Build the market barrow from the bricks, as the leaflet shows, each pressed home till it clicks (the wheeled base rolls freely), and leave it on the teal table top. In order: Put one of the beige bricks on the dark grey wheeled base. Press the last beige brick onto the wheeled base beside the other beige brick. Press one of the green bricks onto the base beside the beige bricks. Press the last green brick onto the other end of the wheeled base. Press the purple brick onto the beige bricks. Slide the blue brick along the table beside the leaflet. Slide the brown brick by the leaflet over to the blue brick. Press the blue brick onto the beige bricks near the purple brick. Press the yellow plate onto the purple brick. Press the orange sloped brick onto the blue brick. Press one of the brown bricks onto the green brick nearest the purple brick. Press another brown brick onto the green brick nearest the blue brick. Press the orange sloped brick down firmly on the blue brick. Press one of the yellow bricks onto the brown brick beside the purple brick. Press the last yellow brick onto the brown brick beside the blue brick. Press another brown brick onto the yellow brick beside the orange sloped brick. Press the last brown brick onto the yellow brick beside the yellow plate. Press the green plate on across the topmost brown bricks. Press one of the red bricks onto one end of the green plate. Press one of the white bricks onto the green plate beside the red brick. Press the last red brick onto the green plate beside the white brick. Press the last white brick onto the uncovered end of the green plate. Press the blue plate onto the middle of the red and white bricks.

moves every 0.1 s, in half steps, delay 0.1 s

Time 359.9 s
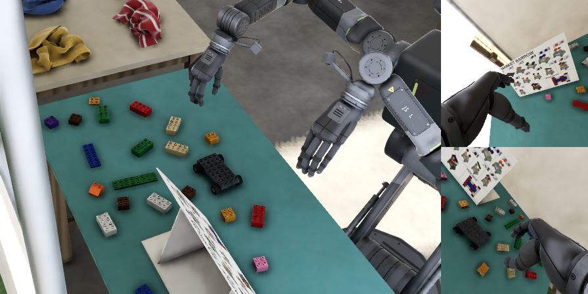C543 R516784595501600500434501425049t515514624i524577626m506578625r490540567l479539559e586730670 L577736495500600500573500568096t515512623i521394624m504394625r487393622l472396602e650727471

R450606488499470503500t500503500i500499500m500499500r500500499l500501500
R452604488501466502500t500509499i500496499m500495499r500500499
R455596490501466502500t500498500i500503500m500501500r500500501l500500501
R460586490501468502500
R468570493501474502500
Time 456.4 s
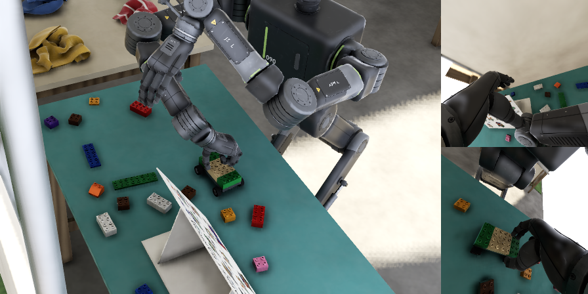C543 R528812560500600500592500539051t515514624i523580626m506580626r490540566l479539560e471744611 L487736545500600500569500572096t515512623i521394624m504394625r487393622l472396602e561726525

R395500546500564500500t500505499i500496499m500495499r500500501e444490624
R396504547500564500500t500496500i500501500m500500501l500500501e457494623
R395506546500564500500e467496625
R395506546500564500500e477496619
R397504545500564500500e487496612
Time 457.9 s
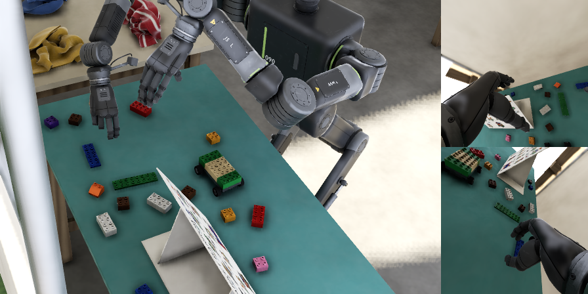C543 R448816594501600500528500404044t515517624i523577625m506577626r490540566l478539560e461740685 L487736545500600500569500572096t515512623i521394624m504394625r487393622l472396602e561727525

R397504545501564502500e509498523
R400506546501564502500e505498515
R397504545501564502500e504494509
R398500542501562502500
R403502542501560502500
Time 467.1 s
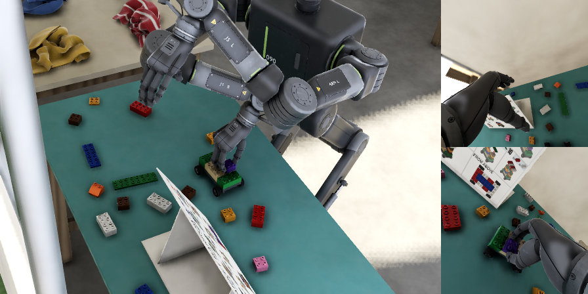C543 R535818565500600499417499444025t515525624i524566625m506565625r490543556l478542550e483749598 L487736545500600500569500572096t515512623i521394624m504394625r487393622l472396602e561726525

R501498502t500499500i501500500m500501500
R503496501t500499500i501501500
Rt500499500i500502500m500502500
R503496501t500499500i500503500m500502500
R501494502t500495500i500506500m500507500r500499501l500499501
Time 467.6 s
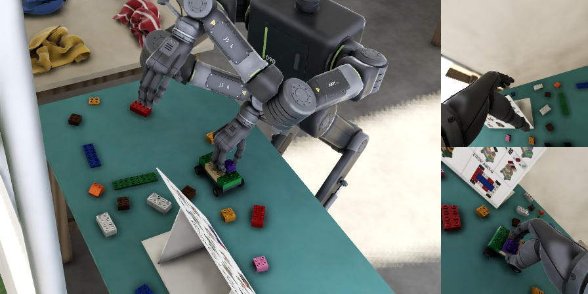C543 R535818565500600500417500444031t515522624i524568625m506568625r490543556l478542550e483749598 L487736545501600500569499572096t515512623i521394624m504394625r487393622l472396602e561726525

R501476502t500494500i500507500m500508500r500499502l501497503
R501460502t500496500r500498506l500499504
R501466502r500499504l501498504
Rr500499507l501499505
Ri500501500r500499505
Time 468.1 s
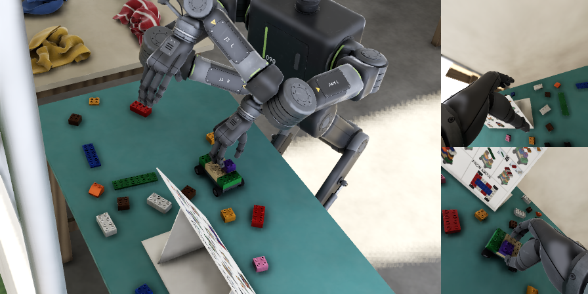C543 R535812565500600500417500444044t515517624i524576625m506576625r490541561l478539555e483746599 L487736545500600500569500572096t515512623i521394624m504394625r487393622l472396602e561726525

Rr500499503l500501503
Rr500500502l500500502
Ri500502501m500499500r500500501l500500501
Rt500493501i498509502m499491497
Rt499483501i495518501m499475480
Rt500476499i495524498m500470460
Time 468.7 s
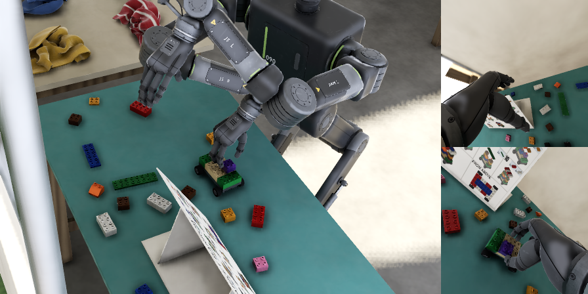C543 R535812565500600500417500444046t515515624i524580626m506573624r490540566l478539559e483746599 L487736545500600500569500572096t515512623i521394624m504394625r487393622l472396602e561726525

Rt500478498i494519497m501481461
Ri495510497m501493476
Ri497503499m501499489
Rm500499494
Rm500500496
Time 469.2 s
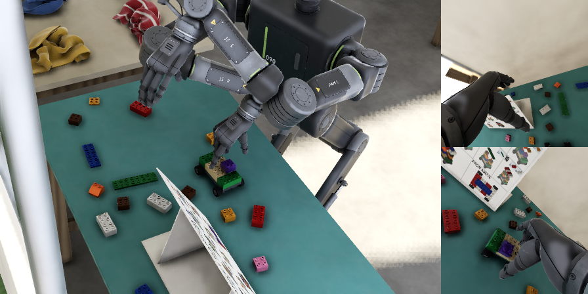C543 R535812565500600500417500444071t515488623i516605624m506544580r490540566l478539559e483746599 L487736545500600500569500572096t515512623i521394624m504394625r487393622l472396602e561726525

hold
R487496506503494501500
R459492517505482502500e463468538
R429486527509470505500e434450571
R405480537512462506500e416442607
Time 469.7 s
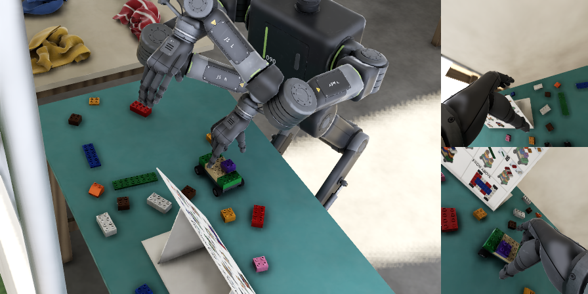C543 R532812566499600502420500440072t515488623i515606624m506544575r490540566l479539559e480744601 L487736545500600500569500572096t515512623i521394624m504394625r487393622l472396602e561726525

R394478542512456506500e414442635
R391478546513454505500e422440653
R391478546515454504500e440450662
R392478543515454504500e459454664
R394480542516454501500
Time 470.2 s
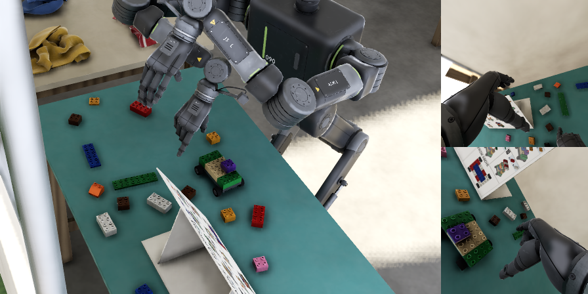C543 R505807577493599511447506415072t515488623i515606624m506544575r490540566l479539559e461729634 L487736545500600500569500572096t515512623i521394624m504394625r487393622l472396602e561726525

R392478543516454501500
R394478542518456500500
R391478541518456500500e508502614
R391478541519454498500e511508592
R392480543519454498500
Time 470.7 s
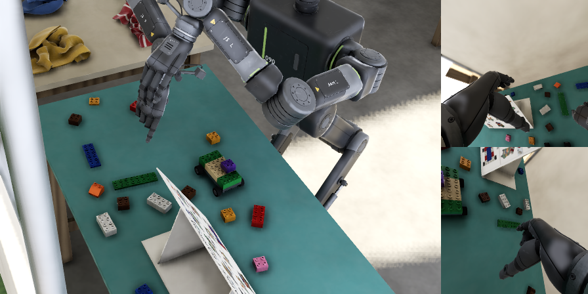C543 R478802588486597521483519403072t515488623i515606624m506544575r490540566l479539559e459724670 L487736545500600500569500572096t515512623i521394624m504394625r487393622l472396602e561727525

R392480543521454497500
R392480543521456497500
R394478542522456496500
R394478542522456496500
R394478542523456493500
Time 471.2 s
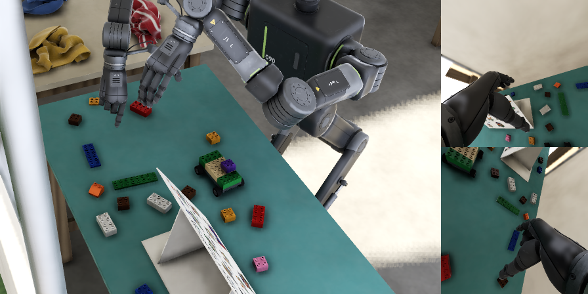C543 R449797599480593531520535408072t515488623i515606624m506544575r490540566l479539559e461726680 L487736545501600500569500572096t515512623i521394624m504394625r487393622l472396602e562727525

R392478543523456493500e490496456
R396480541523458493500e489494445
R403480538523462493500e491492435
R416482533521466492500
R431484527517472494500
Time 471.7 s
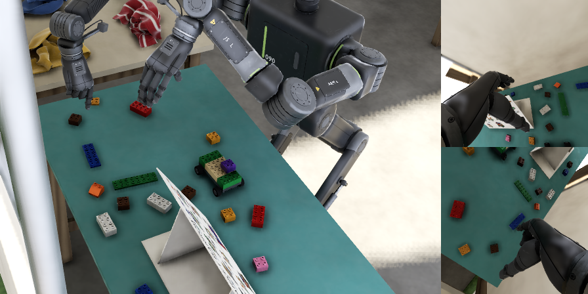C543 R423793610474588540552548430072t515488623i515606624m506544575r490540566l479539559e459726670 L487736545500600500569500572096t515512623i521394624m504394625r487393622l472396602e562727525

R453488518512482497500
R480494510
hold
hold
hold
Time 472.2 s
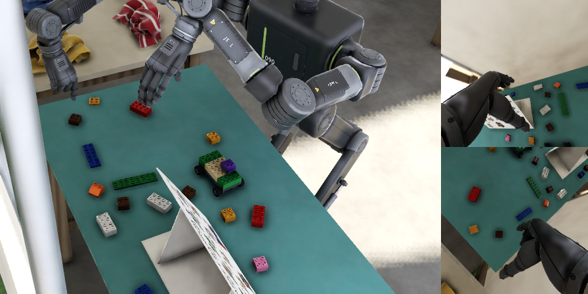C543 R412791614471585544563551442072t515488623i515606624m506544575r490540566l479539559e458727661 L487736545501600500569500572096t515512623i521394624m504394625r487393622l472396602e561727525

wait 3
R504496500
hold
R504496500
hold
hold
B501502501
B504508504
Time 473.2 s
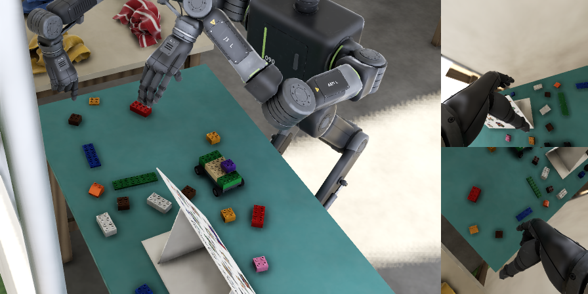C543 R412791614471585544563552442072t515488623i515606624m506544575r490540566l479539559e458726661 L487736545501600500569500572096t515512623i521394624m504394625r487393622l472396602e561727525

B508516507
B513525511
B517534515
B520541519
B523547522
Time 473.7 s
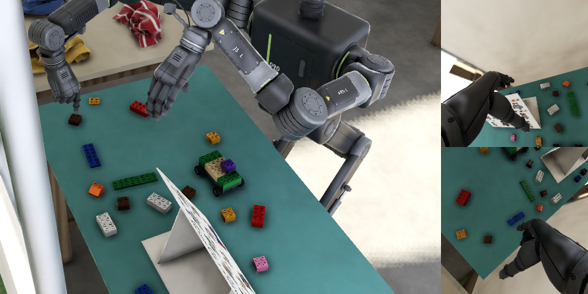C543 R417791598470585543565551444072t515488623i515606624m506544575r490540566l479539559e461726646 L493736531501600500567500575096t515512623i521394624m504394625r487393622l472396602e569727513

B526552524
B528556526
B529559527
B530562528
B531563529
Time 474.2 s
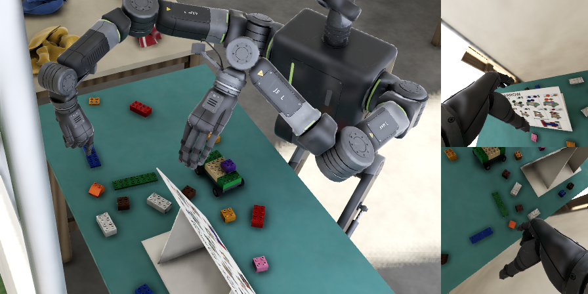C543 R431791552466585540570551450072t515488623i515606624m506544575r490540566l479539559e471726605 L514736493501600500559499580096t515512623i521394624m504394625r487393622l472396602e591727483

B530561529
B530561528
B528557526
B526552524
B523546521
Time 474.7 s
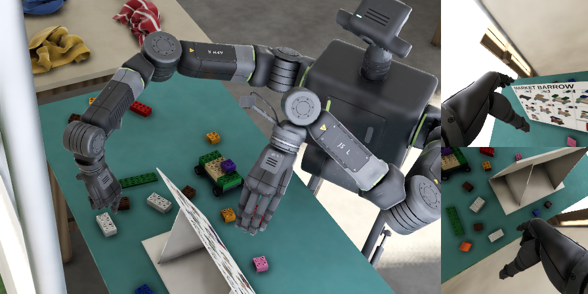C543 R454791502462585536574552458072t515488623i515606624m506544575r490540566l479539559e487726560 L542736452500600500551499586096t515512623i521394624m504394625r487393622l472396602e619727450

B520541519
B516533515
B513525512
B509517508
B504509504
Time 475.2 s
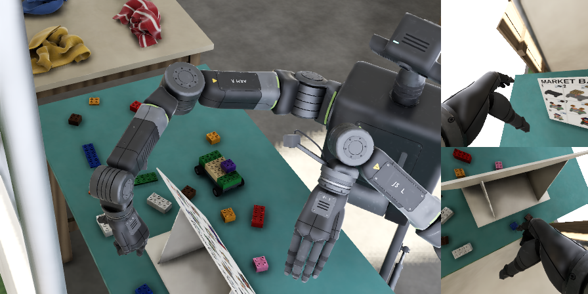C543 R470790473459585534577552463072t515488623i515606624m506544575r490540566l479539559e499726533 L561736429500600500545500589096t515512623i521394624m504394625r487393622l472396602e638727432

hold
hold
hold
hold
hold
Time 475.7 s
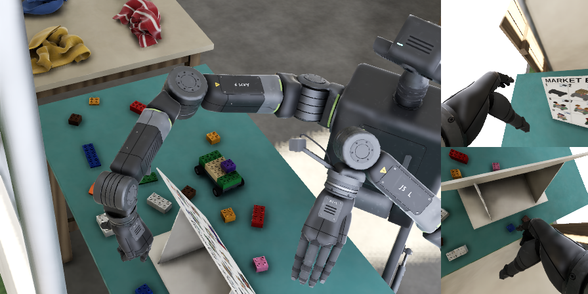C543 R471791471459585533577551463072t515488623i515606624m506544575r490540566l479539559e501726530 L563736428501600500544500590096t515512623i521394624m504394625r487393622l472396602e640727430

hold
hold
hold
hold
hold
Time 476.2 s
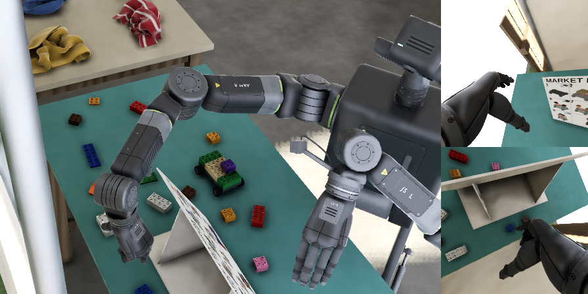C543 R472791470459585533577552463072t515488623i515606624m506544575r490540566l479539559e501726529 L563736427500600500544499590096t515512623i521394624m504394625r487393622l472396602e641727430

hold
hold
Re505486493
Re509474491
Re508476489
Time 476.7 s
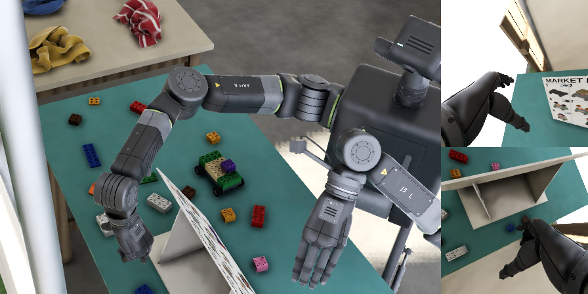C543 R472791470459585533577552463072t515488623i515606624m506544575r490540566l479539559e501726529 L563736427501600500544499590096t515512623i521394624m504394625r487393622l472396602e641727430

hold
hold
hold
R503522501
R504548500e492536497
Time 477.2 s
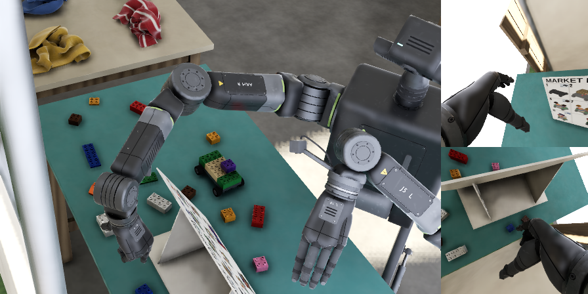C543 R472791470459585533577552463072t515488623i515606624m506544575r490540566l479539559e502722528 L563736427501600500544500590096t515512623i521394624m504394625r487393622l472396602e641727430

R504570500e492552497
R504572498500498500500
R504564498
R506552499
R504526500
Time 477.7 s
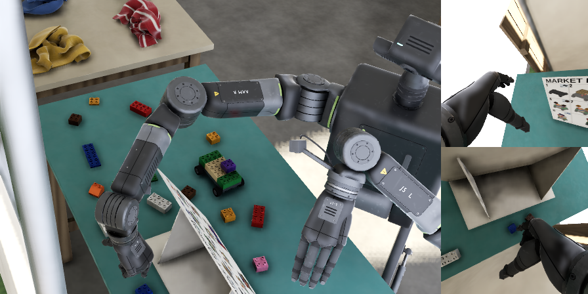C543 R472806470459585533578551464072t515488623i515606624m506544575r490540566l479539559e501732527 L563736427501600500544500590096t515512623i521394624m504394625r487393622l472396602e641727430

hold
R503498501
hold
hold
R503518501
R501538502
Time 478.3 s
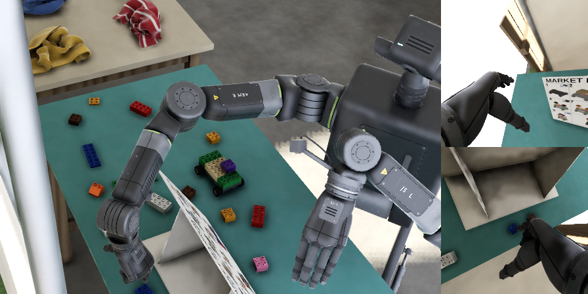C543 R472810470459585533578551464072t515488623i515606624m506544575r490540566l479539559e501734526 L563736427500600500544500590096t515512623i521394624m504394625r487393622l472396602e641727430

R501546502
R502536499
R503524501
R504514503
R500506509
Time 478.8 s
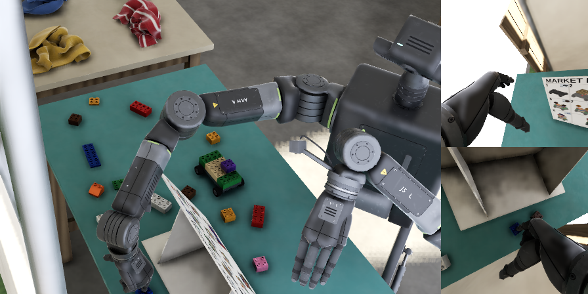C543 R472819469459585533578551464072t515488623i515606624m506544575r490540566l479539559e501739524 L563736427501600500544500590096t515512623i521394624m504394625r487393622l472396602e641727430

R496500515
R491500528
R487500537
R483498548
R478498557
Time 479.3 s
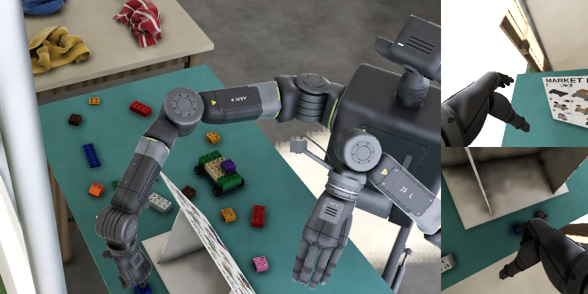C543 R470820474459585533578551463072t515488623i515606624m506544575r490540566l479539559e500739528 L563736427500600500544500590096t515512623i521394624m504394625r487393622l472396602e641727430

R477498564
R479498563
R478498561
R478498561
R478500561
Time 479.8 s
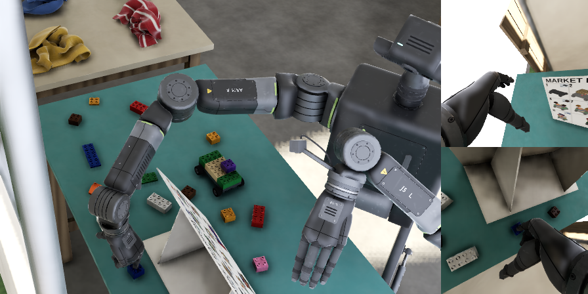C543 R465820489459585533578551463072t515488623i515606624m506544575r490540566l479539559e497739541 L563736427500600500544500590096t515512623i521394624m504394625r487393622l472396602e641727430

R478498560i501500500
R479498554
R484498545i501500500
R491498533
R495498522
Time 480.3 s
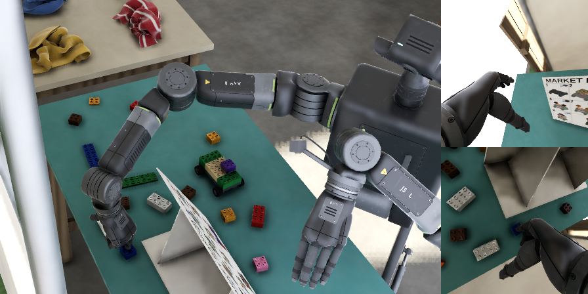C543 R459821502459585533578551463071t515488623i516603624m506544575r490540566l479539559e497739552 L563736427501600500544500590096t515512623i521394624m504394625r487393622l472396602e641727430

R497498512i500503499
Ri500504499
hold
hold
Ri500502499
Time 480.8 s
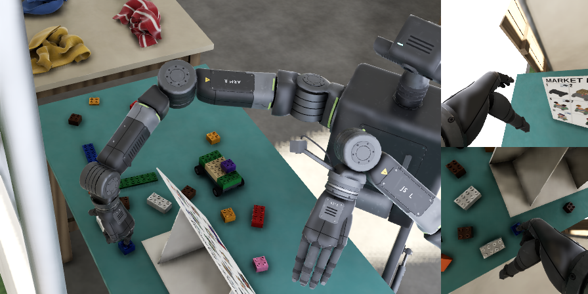C543 R458820505459585533578551463072t515488623i515605624m506544575r490540566l479539559e497740554 L563736427500600500544500590096t515512623i521394624m504394625r487393622l472396602e641727430

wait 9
Ri500501499
Ri500499500
Ri500498500
Ri500496501
Ri500495502
R503498501i500494502
Ri500493502
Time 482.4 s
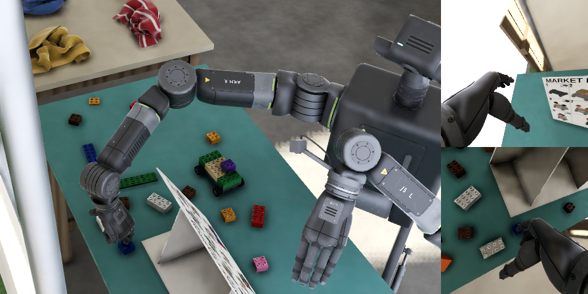C543 R458821505459585533578551463071t515488623i515603624m506544575r490540566l479539559e497740554 L563736427500600500544500590096t515512623i521394624m504394625r487393622l472396602e641727430

Ri500494501
Ri500504499
Ri500508498
Ri500508498
Ri500506499
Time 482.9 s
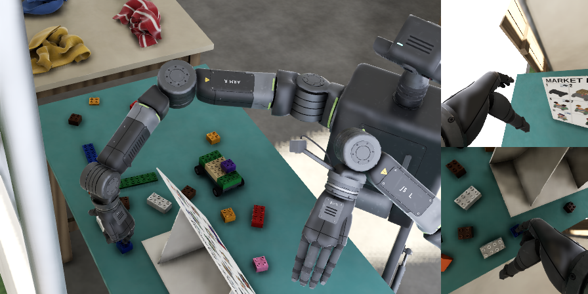C543 R458821505459585533578551464069t515488623i515600625m506544575r490540566l479539559e497740554 L563736427500600500544500590096t515512623i521394624m504394625r487393622l472396602e641727430

Ri500506499
hold
Ri500504498
Ri500504498
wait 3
R502494499i499506498
R502480499
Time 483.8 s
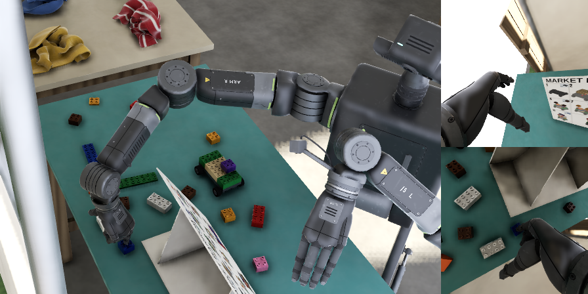C543 R458821505459585533578551464071t515488623i515604624m506544575r490540566l479539559e497740554 L563736427500600500544500590096t515512623i521394624m504394625r487393622l472396602e641727430

R505462496i500504498
R519448471498500501500i500499500
R534446442e500476467
R545460414499500498500i500501500
R550478401499500498500
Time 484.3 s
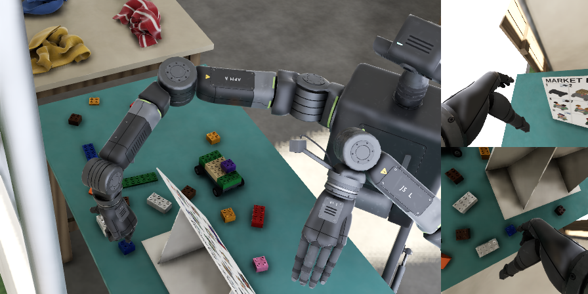C543 R461812499459585532578551463071t515488623i515603625m506544575r490540566l479539559e497737553 L563736427501600500544500590096t515512623i521394624m504394625r487393622l472396602e641727430

R553494397498500496500
R552498395
R553500397497500499500e516502413
R554498399497498499500e521500410
R550498405496498497500e525504413
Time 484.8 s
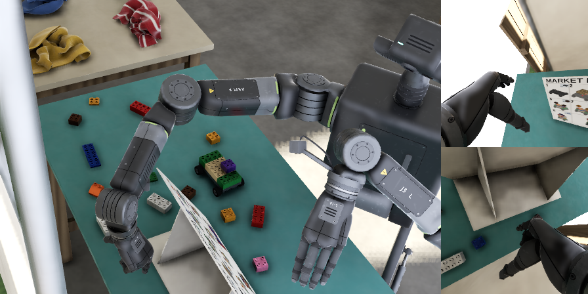C543 R473810474461586531579549463072t515488623i515606624m506544575r490540566l479539559e499735532 L563736427501600500544500590096t515512623i521394624m504394625r487393622l472396602e641727430

R548498410
R540500426497500499500
R530498443
R518498469
hold
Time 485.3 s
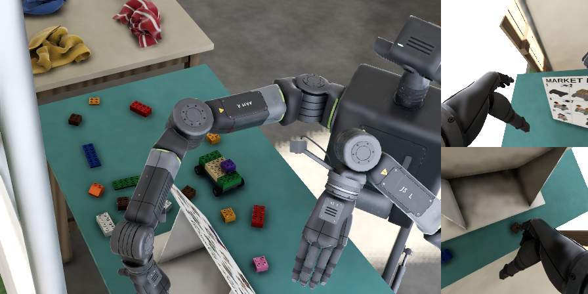C543 R483811453462587530580548463072t515488623i515606624m506544575r490540566l479539559e505737514 L563736427500600500544500590096t515512623i521394624m504394625r487393622l472396602e640727430

hold
hold
hold
R503518501
R501538502
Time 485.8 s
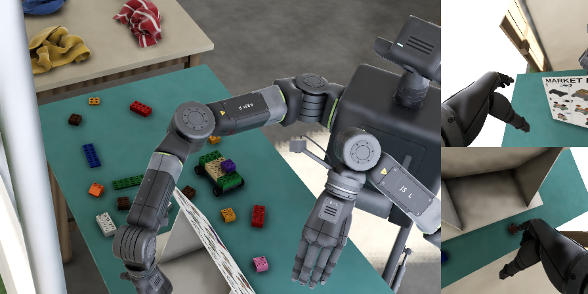C543 R484811451462588530580547462072t515488623i515606624m506544575r490540566l479539559e506737513 L563736427501600500544500590096t515512623i521394624m504394625r487393622l472396602e640727430

R501546502
R501536502
R503526501
R502516504
R499506507
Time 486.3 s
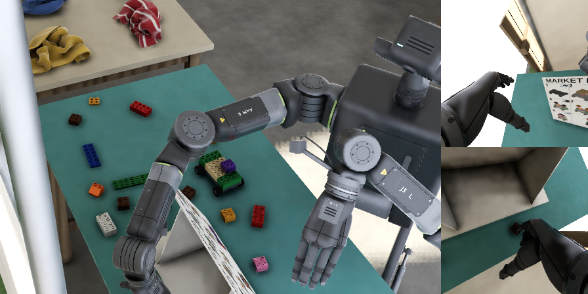C543 R484820452462588530580547463072t515488623i515606624m506544575r490540566l479539559e507743511 L563736427501600500544499590096t515512623i521394624m504394625r487393622l472396602e640727430

R493500514
R487500524
R481500534500500500500e489494523
R473500546e484492532
R468500553i501498501e483494539
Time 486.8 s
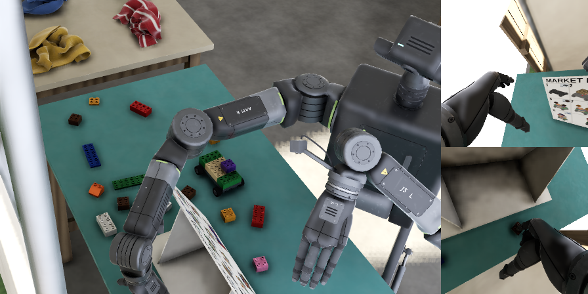C543 R481821455462588529580547462072t515488623i515607623m506544575r490540566l479539559e505743515 L563736427500600500544500590096t515512623i521394624m504394625r487393622l472396602e640727430

R467500556e483498544
R467500556e485500543
R467498556e486500540
R465498557e489498541
R465498557e490498538
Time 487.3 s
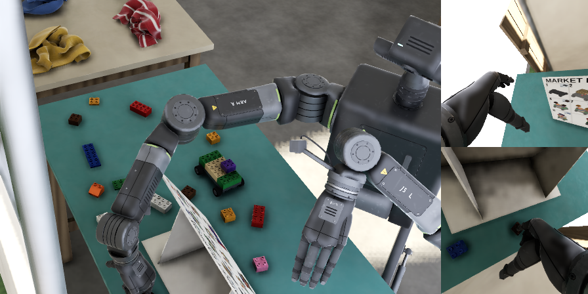C543 R473821468463588529580546462072t515488623i515605624m506544575r490540566l479539559e501742525 L563736427500600500544500590096t515512623i521394624m504394625r487393622l472396602e640727430

R465498557e490498536
R467500556
R469500555
R472500549
R475500541
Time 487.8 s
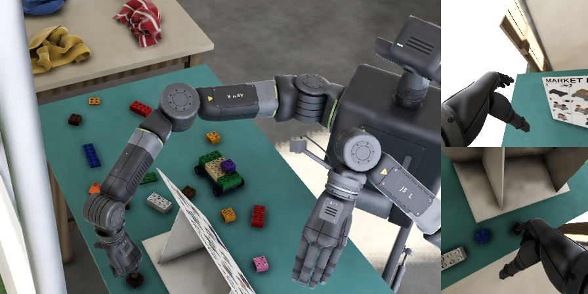C543 R464821482462588529580547462072t515488623i515605624m506544575r490540566l479539559e498741535 L563736427500600500544500590096t515512623i521394624m504394625r487393622l472396602e640727430

R483500530
R488498521
hold
hold
hold
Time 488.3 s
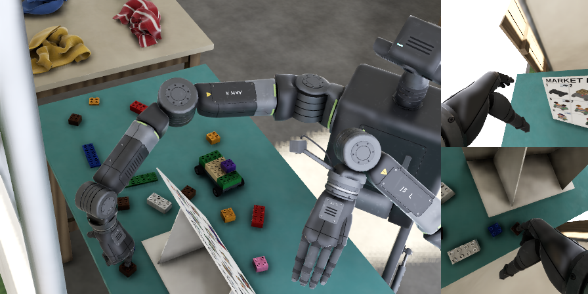C543 R460821488463588529580546462072t515488623i515605624m506544575r490540566l479539559e498742539 L563736427500600500544500590096t515512623i521394624m504394625r487393622l472396602e640727430

hold
R503496501
R503480501
R503464501i500501500
R503466501
hold
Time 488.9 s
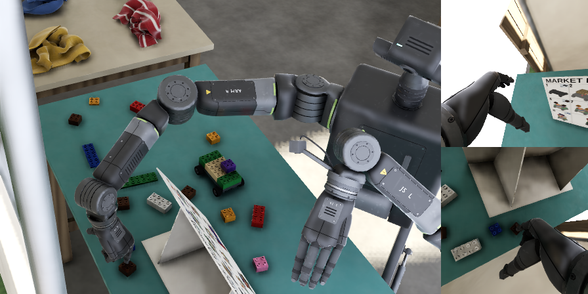C543 R459818488462588529580547462072t515488623i516605624m506544575r490540566l479539559e497740540 L563736427501600500544499590096t515512623i521394624m504394625r487393622l472396602e640727430

R503494501
hold
hold
hold
Ri502501500m499501511
Ri505501500m499514535
